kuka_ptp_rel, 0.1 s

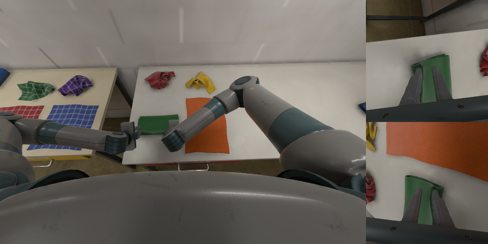R joints 65 4 -118 121 23 -100 33, 435 47 872, 58 3 -81, -81 -3 -58, 24. L joints 54 55 -111 139 2 -84 14, 422 259 872, 57 3 -82, 82 4 57, 24. Torso joints 842. Base. Head 0 62. Camera 119 2 1547, 47 0 -88, 0 -100 0

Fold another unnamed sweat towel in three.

R: PTP_REL {A1 0.46, A2 -0.05, A3 0.28, A4 1.11, A5 0.62, A6 -0.87, A7 0.37}
L: PTP_REL {A1 0.42, A2 0.11, A3 0.29, A4 1.20, A5 0.62, A6 -1.02, A7 -0.20}
